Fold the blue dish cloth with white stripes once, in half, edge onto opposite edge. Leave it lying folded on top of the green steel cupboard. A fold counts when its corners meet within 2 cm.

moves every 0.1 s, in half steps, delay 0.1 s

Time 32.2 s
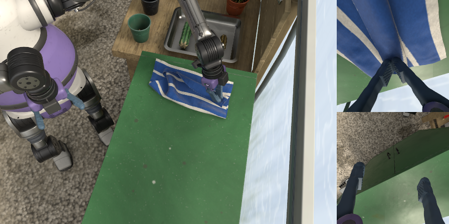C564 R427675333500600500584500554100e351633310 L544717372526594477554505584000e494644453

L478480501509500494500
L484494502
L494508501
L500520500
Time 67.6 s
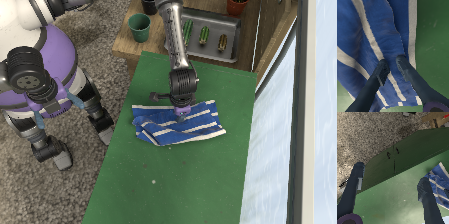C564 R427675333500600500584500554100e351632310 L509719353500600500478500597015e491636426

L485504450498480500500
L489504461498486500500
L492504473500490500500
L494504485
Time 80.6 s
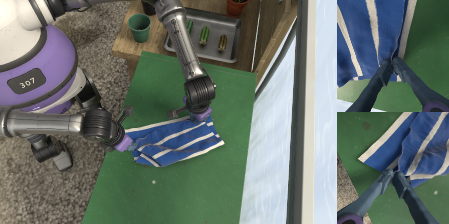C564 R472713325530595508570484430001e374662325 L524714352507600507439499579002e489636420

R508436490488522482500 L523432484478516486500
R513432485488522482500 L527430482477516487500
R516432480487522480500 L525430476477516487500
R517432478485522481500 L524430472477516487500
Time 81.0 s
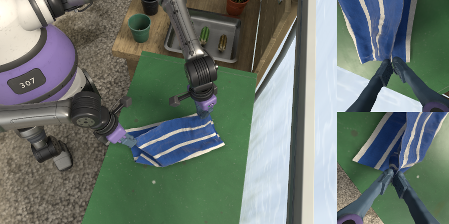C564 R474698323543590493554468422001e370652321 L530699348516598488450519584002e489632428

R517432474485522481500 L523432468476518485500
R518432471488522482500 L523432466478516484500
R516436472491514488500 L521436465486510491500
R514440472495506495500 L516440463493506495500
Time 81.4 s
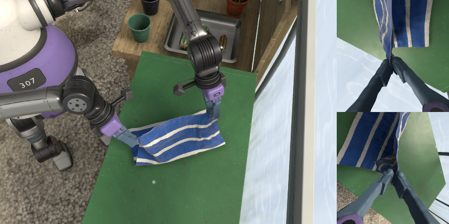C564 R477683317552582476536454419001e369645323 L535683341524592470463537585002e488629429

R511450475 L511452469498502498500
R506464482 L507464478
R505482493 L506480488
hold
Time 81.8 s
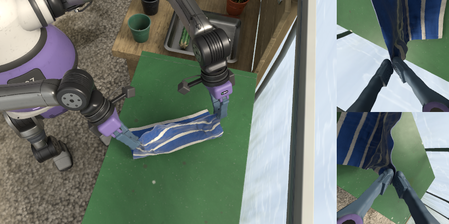C564 R479673312553581474534452419001e372642327 L537674335524592468465539585002e486628423

R500500500
R500500500
hold
hold
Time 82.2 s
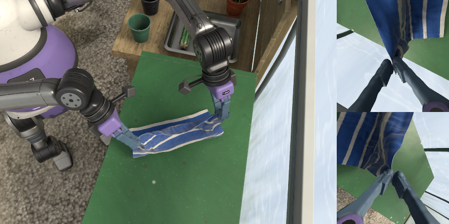C564 R480673312553581474534452419001e372642327 L537673335524592468465539585002e486628423

hold
hold
hold
hold
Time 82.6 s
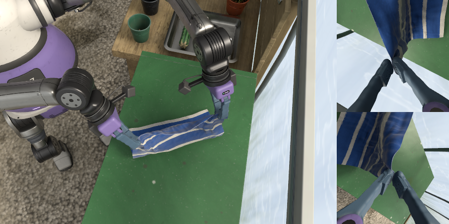C564 R480673312553581474534452419001e372642327 L537673335524592468465539585002e486628423

hold
hold
hold
hold
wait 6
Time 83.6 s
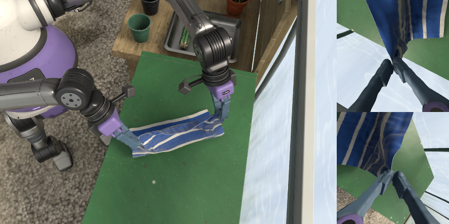C564 R480673312553581474534452419001e372642327 L537673335524592468465539585002e486628423

hold
hold
hold
hold
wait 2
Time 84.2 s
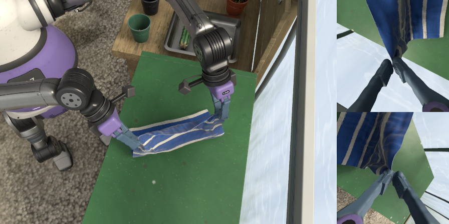C564 R480673312553581474534452419001e372642327 L537673335524592468465539585002e486628423

hold
hold
hold
hold
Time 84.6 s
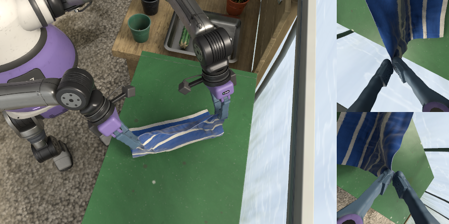C564 R480673312553581474534452419001e372642327 L537673335524592468465539585002e486628423

hold
hold
hold
hold
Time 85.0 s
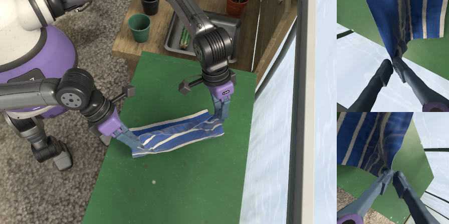C564 R480673312553581474534452419001e372642327 L537673335524592468465539585002e486628423

hold
hold
hold
hold
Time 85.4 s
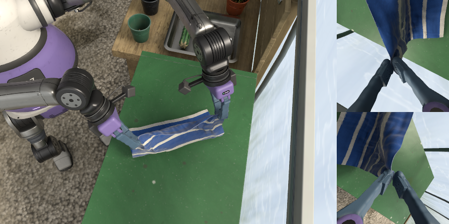C564 R480673312553581474534452419001e372642327 L537673335524592468465539585002e486628423

hold
hold
hold
hold
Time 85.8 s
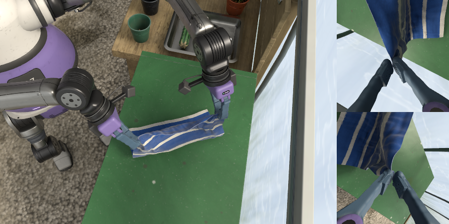C564 R480673312553581474534452419001e372642327 L537673335524592468465539585002e486628423

hold
hold
hold
hold
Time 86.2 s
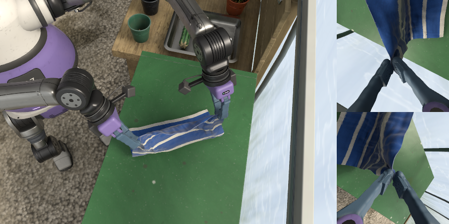C564 R480673312553581474534452419001e372642327 L537673335524592468465539585002e486628423

hold
hold
hold
hold
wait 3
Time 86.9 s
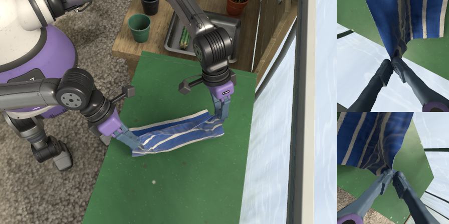C564 R480673312553581474534452419001e372642327 L537673335524592468465539585002e486628423

hold
hold
hold
hold
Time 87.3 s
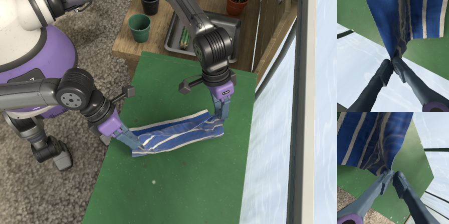C564 R480673312553581474534452419001e372642327 L537673335524592468465539585002e486628423

hold
hold
hold
hold
hold
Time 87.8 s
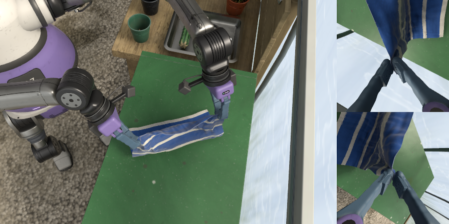C564 R480673312553581474534452419001e372642327 L537673335524592468465539585002e486628423

hold
hold
hold
hold
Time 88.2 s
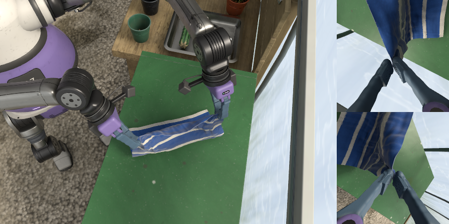C564 R480673312553581474534452419001e372642327 L537673335524592468465539585002e486628423

hold
hold
hold
hold
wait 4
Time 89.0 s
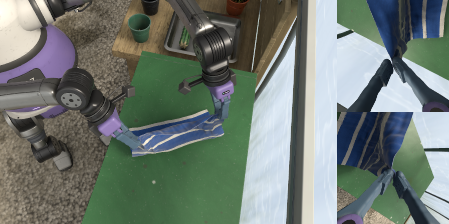C564 R480673312553581474534452419001e372642327 L537673335524592468465539585002e486628423

hold
hold
hold
hold
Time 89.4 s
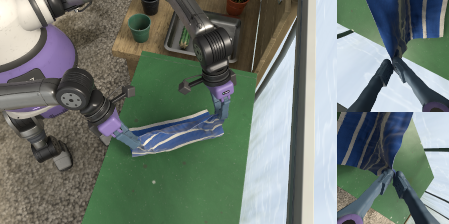C564 R480673312553581474534452419001e372642327 L537673335524592468465539585002e486628423

hold
hold
hold
hold
hold
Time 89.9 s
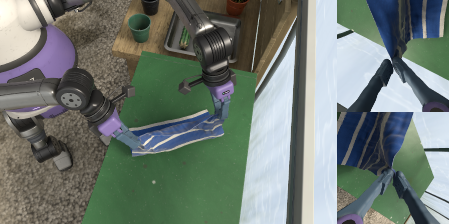C564 R480673312553581474534452419001e372642327 L537673335524592468465539585002e486628423

hold
hold
hold
hold
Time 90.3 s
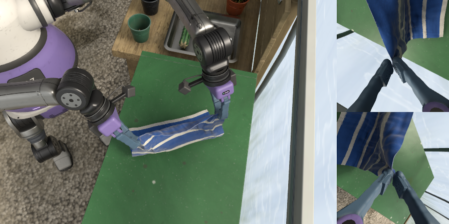C564 R480673312553581474534452419001e372642327 L537673335524592468465539585002e486628423

hold
hold
hold
hold
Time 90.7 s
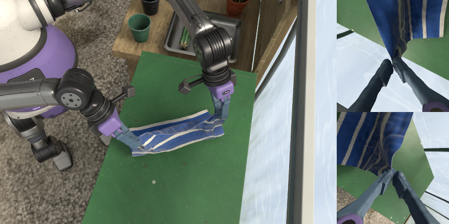C564 R480673312553581474534452419001e372642327 L537673335524592468465539585002e486628423

hold
hold
hold
hold
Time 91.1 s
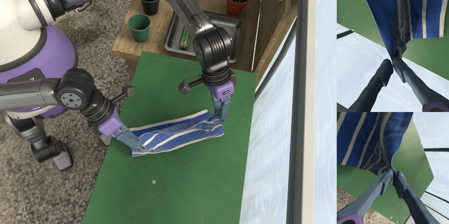C564 R480673312553581474534452419001e372642327 L537673335524592468465539585002e486628423

hold
hold
hold
R496508491500502500500 L502508491
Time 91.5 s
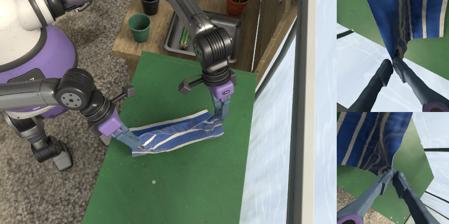C564 R480673312553581474534452419001e372642327 L537673335524592468465539585002e486628423

R490518484 L506518480498502498500
R489526478500502500500 L511526467495502497500
R492530481498504498500 L513530466495502497500
R490532500 L508534490496504499500
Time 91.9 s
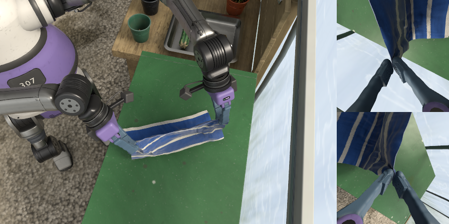C564 R478678309552581473533452419001e369644323 L539678330525591466466541585002e486631418

R487536523498502500500 L500536518494504499500
R486536536498504500500 L493536534493502497500
R487538540498504500500 L488536540495502497500
R486538536498504500500 L488538540496504499500
